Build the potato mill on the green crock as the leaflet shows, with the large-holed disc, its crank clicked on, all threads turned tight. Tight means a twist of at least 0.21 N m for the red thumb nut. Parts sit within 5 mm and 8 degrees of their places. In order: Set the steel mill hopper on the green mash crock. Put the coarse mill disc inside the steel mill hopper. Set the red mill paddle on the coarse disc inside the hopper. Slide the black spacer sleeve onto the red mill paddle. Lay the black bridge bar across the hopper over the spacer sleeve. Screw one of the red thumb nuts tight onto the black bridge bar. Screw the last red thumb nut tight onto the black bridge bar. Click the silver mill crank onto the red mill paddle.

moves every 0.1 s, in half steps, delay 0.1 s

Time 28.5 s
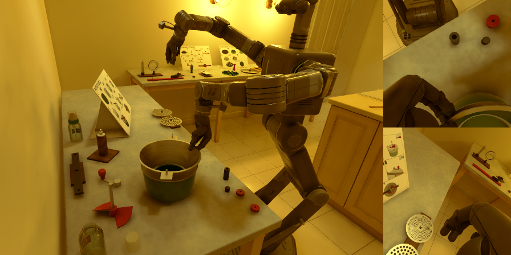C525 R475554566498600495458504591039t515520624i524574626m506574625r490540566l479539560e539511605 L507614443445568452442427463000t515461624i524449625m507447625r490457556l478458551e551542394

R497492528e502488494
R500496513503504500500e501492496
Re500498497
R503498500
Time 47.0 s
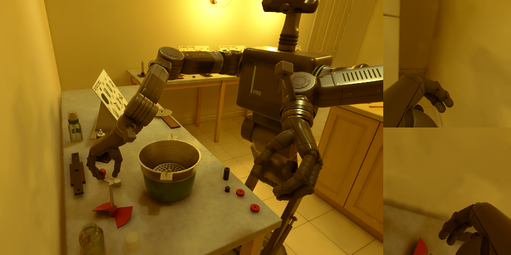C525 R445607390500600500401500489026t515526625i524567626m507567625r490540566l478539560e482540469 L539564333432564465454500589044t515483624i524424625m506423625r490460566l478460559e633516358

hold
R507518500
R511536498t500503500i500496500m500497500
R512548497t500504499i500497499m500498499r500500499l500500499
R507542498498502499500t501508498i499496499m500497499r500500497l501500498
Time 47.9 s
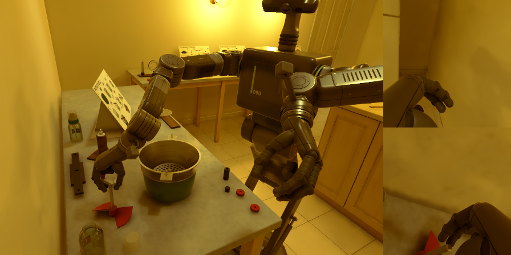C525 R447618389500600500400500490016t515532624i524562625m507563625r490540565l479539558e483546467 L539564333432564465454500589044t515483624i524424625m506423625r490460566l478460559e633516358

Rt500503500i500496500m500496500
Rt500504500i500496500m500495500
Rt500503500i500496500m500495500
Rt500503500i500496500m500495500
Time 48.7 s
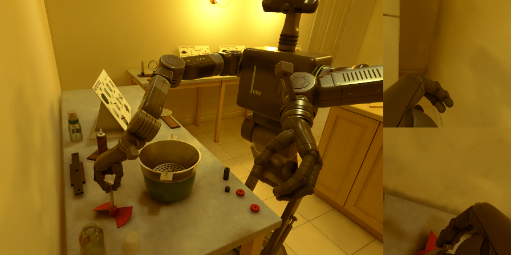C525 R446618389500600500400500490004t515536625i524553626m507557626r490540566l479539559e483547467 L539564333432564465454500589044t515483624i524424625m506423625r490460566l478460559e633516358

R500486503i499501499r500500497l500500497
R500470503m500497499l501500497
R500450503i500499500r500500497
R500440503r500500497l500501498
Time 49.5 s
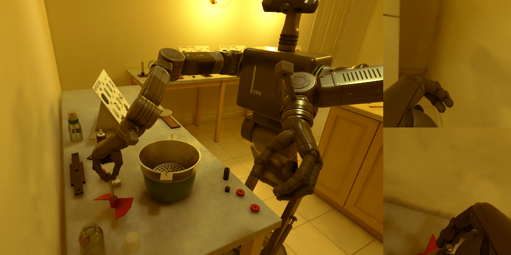C525 R447608388500600500400500490002t516538624i524553625m506556625r490541560l479540555e482541468 L539564334432564465454500589044t515483624i524424625m506423625r490460566l478460559e633516358

Rm500496498r500501498l500501498
R502480504
R505450506
R512416511
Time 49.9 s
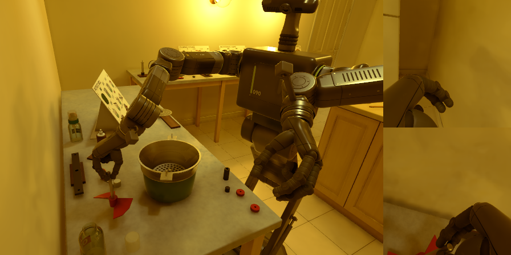C525 R447607389500600500400500490001t516538624i524553625m506555625r490542558l478541552e482540469 L538564333432564465454500589044t515483624i524424625m506423625r490460566l478460559e633516358

R517392518500500503500
R520378523
R524374525t498505498r499501499
R533378532
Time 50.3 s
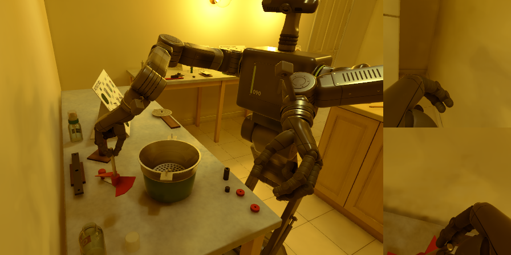C525 R450586392499600500400499490001t516538624i524553625m506555625r490542558l478541552e481529473 L539564334432564465454500589044t515483624i524424625m506423625r490460566l478460559e633516358

R548386543
R563408559502500501500e496436552
R578436573e495442561
R591466585
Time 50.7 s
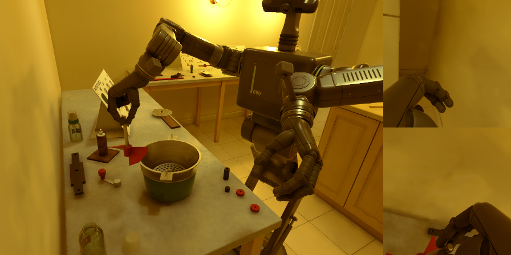C525 R460566400498600500401498490001t515538623i524553625m506555625r490543558l478541552e480516481 L539564333432564465454500589044t515483624i524424625m506423625r490460566l478460559e633516358

R596494589500500500500
R591524585
R583554579502500501500
R568580566
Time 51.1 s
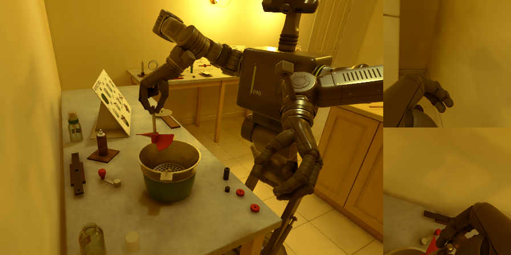C525 R478566416497600499401497490001t515538623i524553625m506555625r490543558l478541552e478510493 L539564334432564465454500589044t515483624i524424625m506423625r490460566l478460559e633516358

R551596548
R534600531
R520588517
R510564510
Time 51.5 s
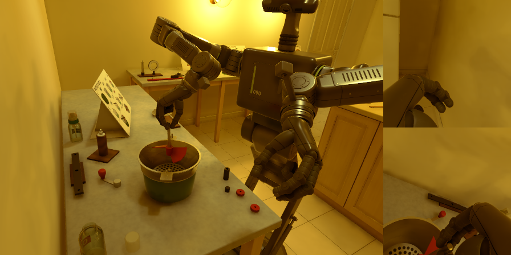C525 R487584425496600500401496490001t515538623i524553625m506555625r490543558l478541552e475515494 L538564333432564465454500589044t515483624i524424625m506423625r490460566l478460559e633516358

R505532506
hold
hold
hold
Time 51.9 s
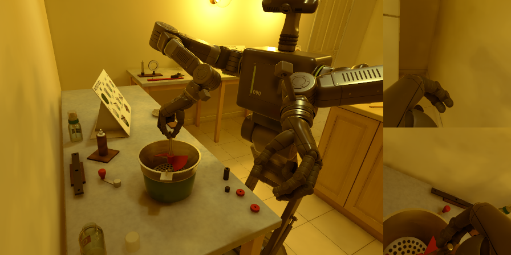C525 R487591425497600500401497490001t515538623i524553625m506555625r490543558l478541552e474520492 L538564333432564465454500589044t515483624i524424625m506423625r490460566l478460559e633516358

R499510504501500506500
R499524504501500508500
R501534506502500507500
R500528503
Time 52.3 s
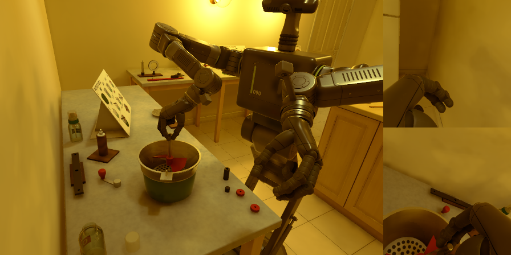C525 R487594426493600501401493490001t515538623i524553625m506555625r490543558l478541552e474521490 L539564334432564465454500589044t515483624i524424625m506423625r490460566l478460559e633516358

R500516503
hold
hold
hold
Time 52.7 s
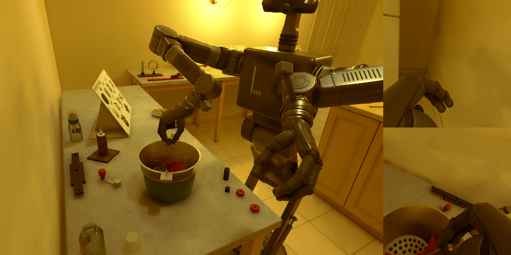C525 R487597426493600502401493490001t515538623i524553625m506555625r490543558l478541552e474523489 L538564333432564465454500589044t515483624i524424625m506423625r490460566l478460559e633516358

R502500501
R502506501
R502516501
R502522501
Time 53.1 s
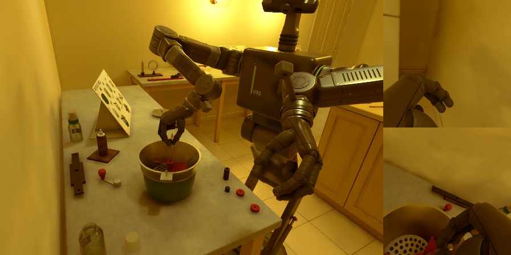C525 R488598426493600502401493490001t515538623i524553625m506555625r490543558l478541552e474523488 L539564333432564465454500589044t515483624i524424625m506423625r490460566l478460559e633516358

R500524503
R500520503
R500512503
hold
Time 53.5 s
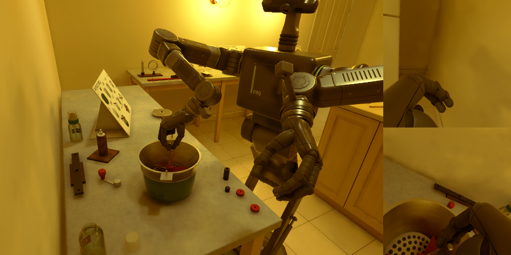C525 R488603425493600502401493490001t515538623i524553625m506555625r490543558l478541552e474526487 L538564333432564465454500589044t515483624i524424625m506423625r490460566l478460559e633516358

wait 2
Rt499502500m500498499
Rt500501500i500499500m500499500
Rt500499500i500501500m500501500
R500494503t500499500i500502500m500502500
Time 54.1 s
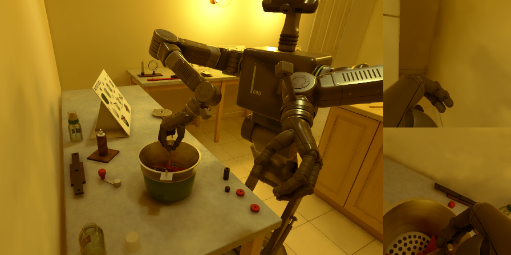C525 R488603425493600502401493490002t515537624i524553625m506556625r490543558l478541552e474526487 L539564334432564465454500589044t515483624i524424625m506423625r490460566l478460559e633516358

R500472503t500498500i500503500m500503500e504478505
R508448506t500501500i500499500m500499500
R538442513t500495500i500505500m500504500
R570458523500500497500t500489500i500512500m500511499r500498503l500500502
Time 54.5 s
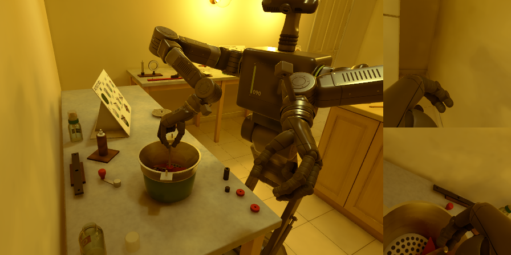C525 R488598425493600502401493490006t515536624i524555625m506558626r490543558l478541552e475523488 L538564333432564465454500589044t515483624i524424625m506423625r490460566l478460559e633516358

R599478531t500485500i500517500m500515499r500499503l500500503e521480466
R611492535500500497500i500513501m500511500l500499504e537466448
R619500538500500497500r500500502l501498505e546468435
R619506538501500496500r500500502e548484429
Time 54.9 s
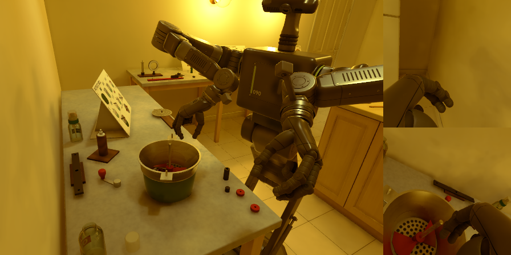C525 R505593431494600501401494490033t515523624i524571625m506572625r490541560l478541555e479518482 L539564334432564465454500589044t515483624i524424625m506423625r490460566l478460559e633516358

R617520537499500494500r500500502e549512421
R610538537r500500502l500500501e555528413
R592566534501500496500r500500502l500500501e552556414
R574588525501500496500r500500502e536602425
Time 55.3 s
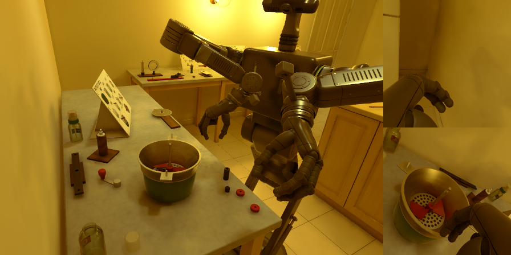C525 R528597437496600500401496490037t515521624i524573626m506573625r490541563l479539559e489518467 L539564333432564465454500589044t515483624i524424625m506423625r490460566l478460559e633516358

R554600518499500494500e517642448
R539602514r500499501e502664474
R523592512r500499501e501650496
R513578510500500497500e499624512
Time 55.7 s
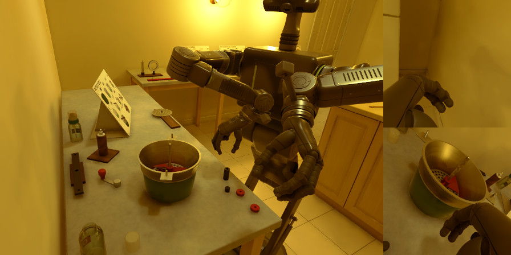C525 R540615441499600500401499490037t515521624i524573626m506573625r490541565l478539560e494542455 L539564333432564465454500589044t515483624i524424625m506423625r490460566l478460559e633515358

R506544505e499570512
Re500530507
hold
hold
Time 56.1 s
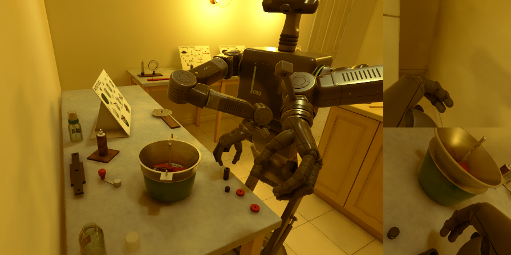C525 R542626442500600500401500490037t515521624i524573626m506573625r490540566l478539560e494558457 L538564334432564465454500589044t515483624i524424625m506423625r490460566l478460559e633516358

hold
R503526502e504532505
R508552503t500502501i500497500m500497500e509562512
R508560503t500502500m500499499e509568514
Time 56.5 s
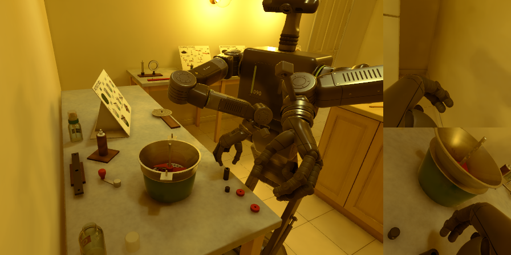C525 R542627441500600500401500490037t515521624i524573626m506573625r490540566l478539560e494560457 L539564333432564465454500589044t515483624i524424625m506423625r490460566l478460559e633516358

R503544502t500506499i500495499m500497499r500500499l501500499e508550513
R499524502t500504500i500495500m500496500r500500501l501500500e503528510
R500508503i500495500r500500501
Rt500502501i500496500m500496501
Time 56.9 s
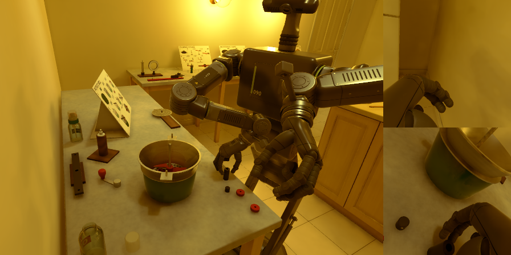C525 R543636442500600500401500490028t515525624i524567625m506570625r490540565l479539559e495571460 L539564334432564465454500589044t515483624i524424625m506423625r490460566l478460559e633516358

Rt500504500i500494500m500496500
Rt500505500i500495500m500495500
Rt500505500i500495500m500495500
R499498502t500504500i500494500m500495500
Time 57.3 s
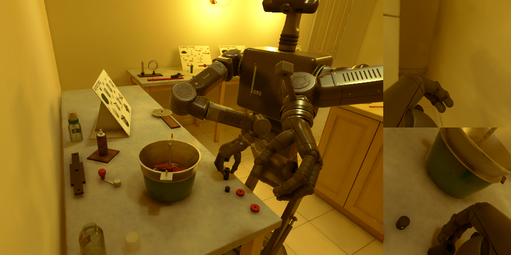C525 R543637442500600500401500490019t515529624i524561626m506564625r490540566l479539560e495571460 L539564333432564465454500589044t515483624i524424625m506423625r490460566l478460559e633516358

Rt499500500i500494500m500498500
Rt500506498i499498499m500498499r500500499
R500498503t501512497i499497498m500497498r500500497l500500498
R500486503t502517495i498496497m500494497
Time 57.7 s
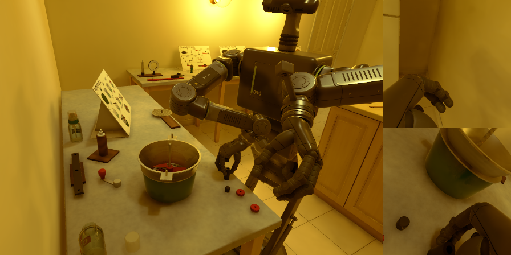C525 R543636441500600500401500490015t514529625i524557626m506561626r490540566l479539560e495571460 L539564333432564465454500589044t515483624i524424625m506423625r490460566l478460559e633516358

R500472503i499494497r500500497l501500497e501472488
R499452502i499492498m500492497r500500497e502450481
R500442503r500500497l501501497e500440480
R500458503r500500497e500460487
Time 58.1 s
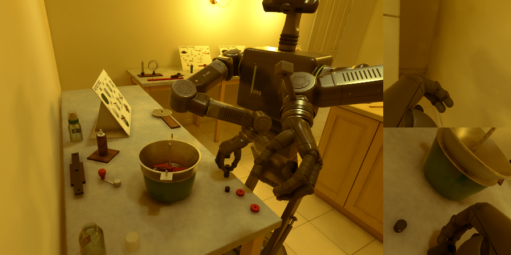C525 R543632441500600500401500490013t515532624i524558625m506562625r490540562l479539557e495566459 L539564334432564465454500589044t515483624i524424625m506423625r490460566l478460559e633516358

R500480503
Rt502514496i498493497r500501497l500500498
hold
hold
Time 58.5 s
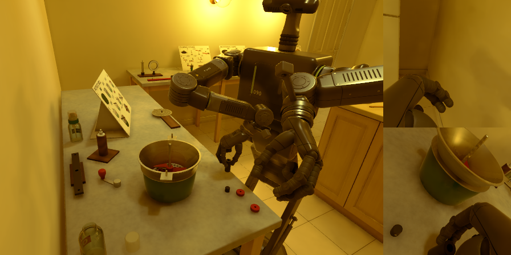C525 R543627441500600500401500490013t515532624i524558626m507562625r490540559l479540554e495561457 L539564333432564465454500589044t515483624i524424625m506423625r490460566l478460559e633516358

R484470498r500501498l500501498e488466503
R464442491499500502500e479416504
R438418483e467358518
R420414480r499501499l500501499e462340541
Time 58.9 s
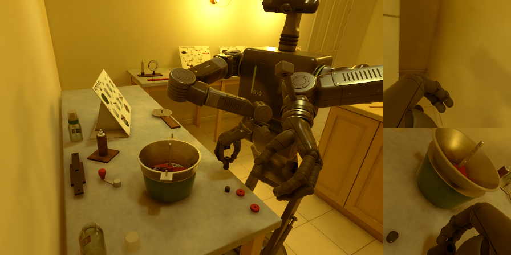C525 R540621440500600500401500490013t515532624i524558625m507561625r490541557l479541552e492554458 L539564333432564465454500589044t515483624i524424625m506423625r490460566l478460559e633516358

R406408475e453364570
R402408474502500501500
R402410477500500503500e464404588
R399406475e476406589
